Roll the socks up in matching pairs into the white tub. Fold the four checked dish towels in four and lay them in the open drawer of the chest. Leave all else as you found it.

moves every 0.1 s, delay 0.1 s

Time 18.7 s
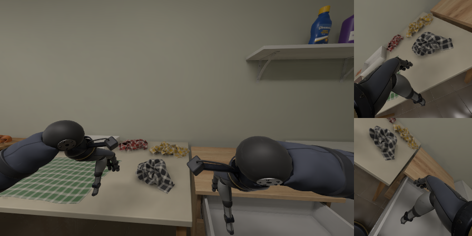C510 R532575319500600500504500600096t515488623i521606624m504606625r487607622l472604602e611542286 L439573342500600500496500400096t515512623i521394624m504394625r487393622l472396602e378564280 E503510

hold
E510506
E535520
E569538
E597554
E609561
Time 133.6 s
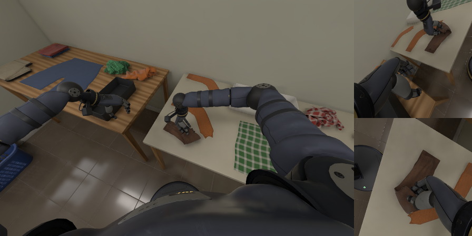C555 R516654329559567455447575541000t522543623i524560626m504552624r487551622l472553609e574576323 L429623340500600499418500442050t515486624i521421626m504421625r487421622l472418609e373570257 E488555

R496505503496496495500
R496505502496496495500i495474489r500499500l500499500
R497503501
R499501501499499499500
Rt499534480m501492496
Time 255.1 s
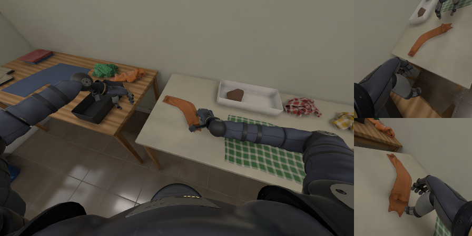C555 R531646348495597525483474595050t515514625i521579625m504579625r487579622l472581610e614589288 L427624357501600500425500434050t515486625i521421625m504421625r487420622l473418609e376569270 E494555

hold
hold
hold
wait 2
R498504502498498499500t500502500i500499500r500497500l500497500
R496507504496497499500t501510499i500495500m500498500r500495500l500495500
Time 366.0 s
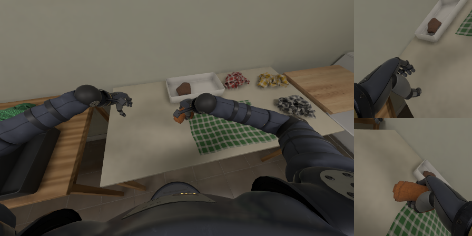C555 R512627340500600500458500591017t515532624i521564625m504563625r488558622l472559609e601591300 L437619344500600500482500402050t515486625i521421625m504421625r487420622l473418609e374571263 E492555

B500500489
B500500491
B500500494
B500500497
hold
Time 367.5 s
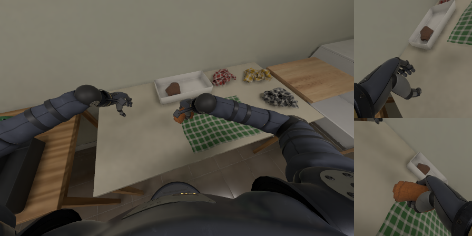C555 R512627340500600500458500591017t515532624i521564625m504563625r488558622l472559609e601591300 L437619344500600500482500402050t515486625i521421625m504421625r487420622l473418609e374571263 E492555

B500500483
B500500484
B500500484
B501500485
B501500487
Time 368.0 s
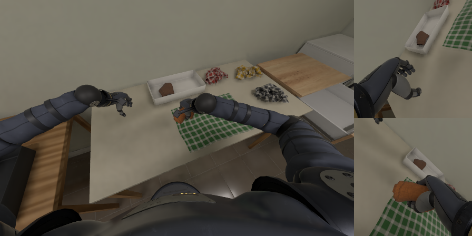C555 R512627340500600500458500591017t515532624i521564625m504563625r488558622l472559609e601591300 L437619344500600500482500402050t515486625i521421625m504421625r487420622l473418609e374571263 E492555

B500500490
B500500492
B500500494
B500500496
hold
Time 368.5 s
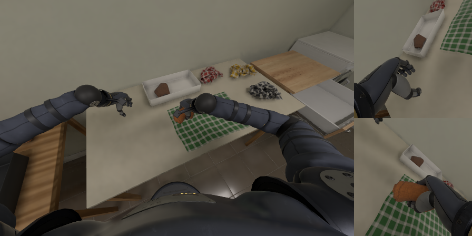C555 R512627340500600500458500591017t515532624i521564625m504563625r488558622l472559609e601591300 L437619344500600500482500402050t515486625i521421625m504421625r487420622l473418609e374571263 E492555

B500500498
B500500496
B500500494
B500500491
B500500489
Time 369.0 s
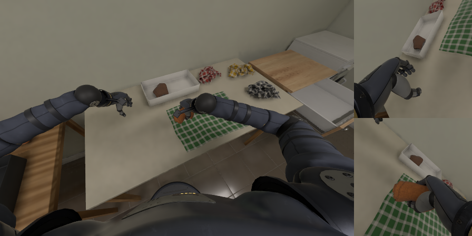C555 R512627340500600500458500591017t515532624i521564625m504563625r488558622l472559609e601591300 L437619344500600500482500402050t515486625i521421625m504421625r487420622l473418609e374571263 E492555

B500500487
B501500485
B501500484
B500500483
B500500483
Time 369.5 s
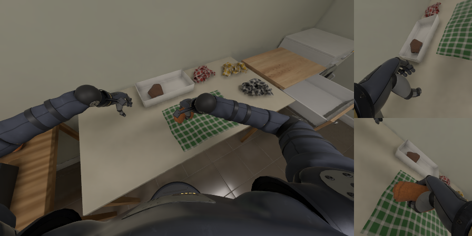C555 R512627340500600500458500591017t515532624i521564625m504563625r488558622l472559609e601591300 L437619344500600500482500402050t515486625i521421625m504421625r487420622l473418609e374571263 E492555

B500500483
B500500484
B500500485
B501500486
B501500487
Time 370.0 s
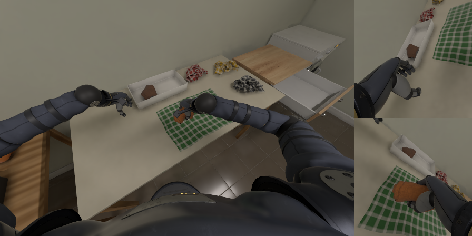C555 R512627340500600500458500591017t515532624i521564625m504563625r488558622l472559609e601591300 L437619344500600500482500402050t515486625i521421625m504421625r487420622l473418609e374571263 E492555

B500500489
B500500491
B500500494
B500500496
hold
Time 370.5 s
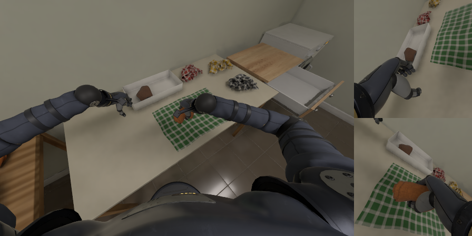C555 R512627340500600500458500591017t515532624i521564625m504563625r488558622l472559609e601591300 L437619344500600500482500402050t515486625i521421625m504421625r487420622l473418609e374571263 E492555

B500500498
B500500496
B500500493
B500500491
B500500489
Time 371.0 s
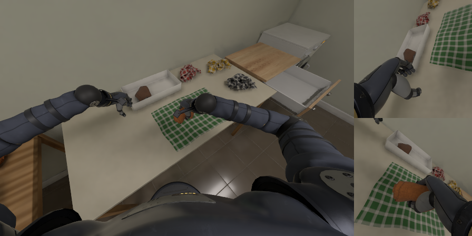C555 R512627340500600500458500591017t515532624i521564625m504563625r488558622l472559609e601591300 L437619344500600500482500402050t515486625i521421625m504421625r487420622l473418609e374571264 E492555

B500500487
B501500485
B501500484
B500500483
B500500483
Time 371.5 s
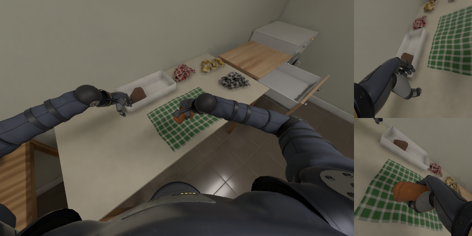C555 R512627340500600500458500591017t515532624i521564625m504563625r488558622l472559609e602591299 L437619344500600500482500402050t515486625i521421625m504421625r487420622l473418609e374571264 E492555

B500500483
B500500484
B500500485
B501500487
B501500488
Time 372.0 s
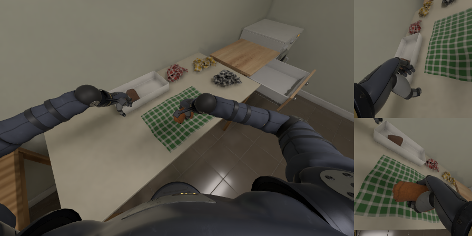C555 R512627340500600500458500591017t515532624i521564625m504563625r488558622l472559609e601591300 L437619344500600500482500402050t515486625i521421625m504421625r487420622l473418609e374571263 E492555

B500500490
B500500493
B500500496
B500500498
B500500498
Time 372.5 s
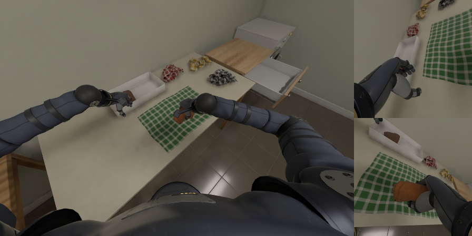C555 R512627340500600500458500591017t515532624i521564625m504563625r488558622l472559609e601591300 L437619344500600500482500402050t515486625i521421625m504421625r487420622l473418609e374571263 E492555

B500500497
B500500494
B500500492
B500500489
B500500487
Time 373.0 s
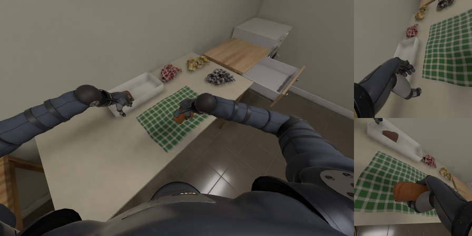C555 R512627340500600500458500591017t515532624i521564625m504563625r488558622l472559609e601591300 L437619344500600500482500402050t515486625i521421625m504421625r487420622l473418609e374571263 E492555

B500500486
B501500485
B501500484
B500500483
B500500483
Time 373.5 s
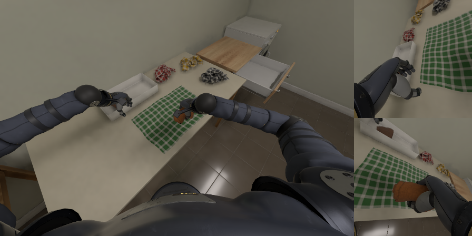C555 R512627340500600500458500591016t515532624i521564625m504563625r488558622l472559609e601591300 L437619344500600500482500402050t515486625i521421625m504421625r487420622l473418609e374571263 E492555

B500500483
B500500484
B500500486
B501500488
B501500489
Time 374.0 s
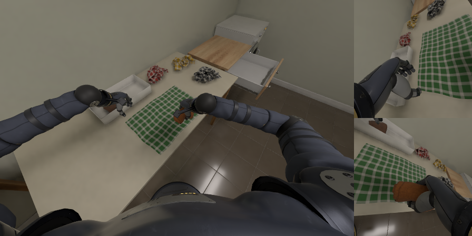C555 R512627340500600500458500591016t515532624i521564625m504563625r488558622l472559609e601591300 L437619344500600500482500402050t515486625i521421625m504421625r487420622l473418609e374571263 E492555

B500500491
B500500494
B500500497
hold
B500500498
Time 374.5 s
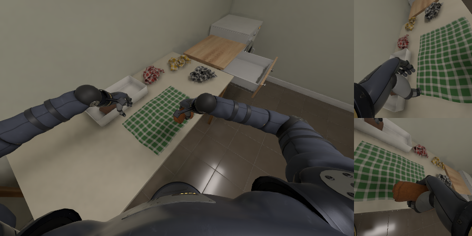C555 R512627340500600500458500591016t515532624i521564625m504563625r488558622l472559609e601591300 L437619344500600500482500402050t515486625i521421625m504421625r487420622l473418609e374571263 E492555

B500500497
B500500495
B500500493
B500500490
B500500488
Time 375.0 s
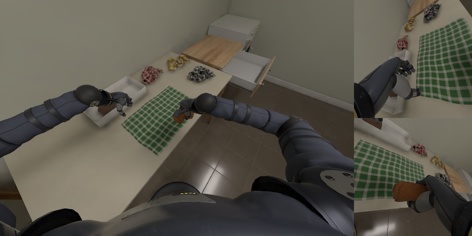C555 R512627340500600500458500591016t515532624i521564625m504563625r488558622l472559609e601591300 L437619344500600500482500402050t515486625i521421625m504421625r487420622l473418609e374571263 E492555

B500500487
B500500485
B501500484
B501500482
B500500480
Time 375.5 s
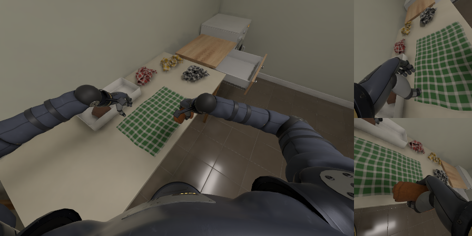C555 R512627340500600500458500591016t515532624i521564625m504563625r488558622l472559609e602591299 L437619344500600500482500402050t515486625i521421625m504421625r487420622l473418609e374571264 E492555

R501500500500501500500 B500500479
L501499500 B500500478
B501500476
B501500475
R500500500 B500500475
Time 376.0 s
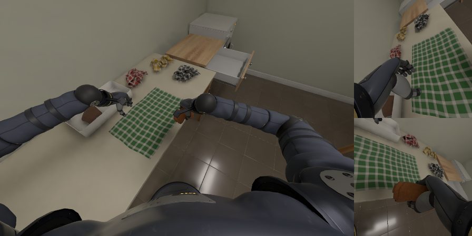C555 R512627340500600500459500591016t515532624i521564625m504563625r488558622l472559609e601591300 L437619344500600500482500402050t515486625i521421625m504421625r487420622l473418609e374571263 E492555

B500500474
B501500472
B501500472
B500500472
B500500472
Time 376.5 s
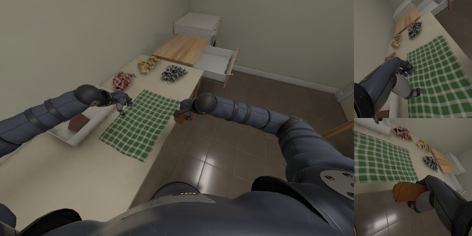C555 R512627340500600500459500591016t515532624i521564625m504563625r488558622l472559609e601591300 L437619344500600500482500402050t515486625i521421625m504421625r487420622l473418609e374571263 E492555

B501500471
B501500471
B500500471
B500500472
B501500472
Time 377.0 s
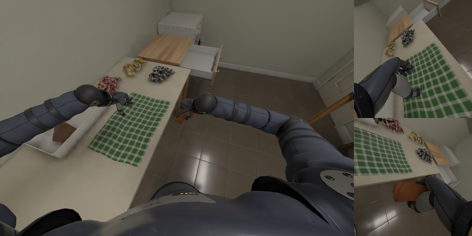C555 R512627340500600500459500591016t515532624i521564625m504563625r488558622l472559609e601591300 L437619344500600500482500402050t515486625i521421625m504421625r487420622l473418609e374571263 E492555

B501500473
B500500473
B500500474
B501500475
B501500476
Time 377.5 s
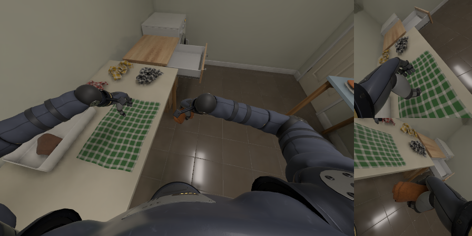C555 R512627340500600500459500591016t515532624i521564625m504563625r488558622l472559609e601591300 L437619344500600500482500402050t515486625i521421625m504421625r487420622l473418609e374571263 E492555

B500500477
B500500479
B500500480
B501500482
R499500500 L499500499 B501500483
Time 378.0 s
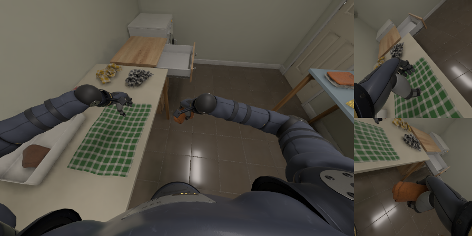C555 R512627340500600500459500591016t515532624i521564625m504563625r488558622l472559609e602591299 L437619344500600500482500402050t515486625i521421625m504421625r487420622l473418609e375571264 E492555

B500500485
B500500486
B500500488
B500500490
B500500492
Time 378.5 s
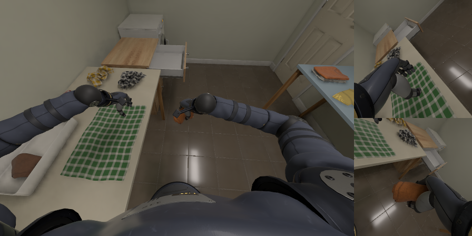C555 R512627340500600500459500591016t515532624i521564625m504563625r488558622l472559609e601591300 L436619344500600500482500402050t515486625i521421625m504421625r487420622l473418609e374571263 E492555

B500500494
B500500496
L500500500
hold
B502500500
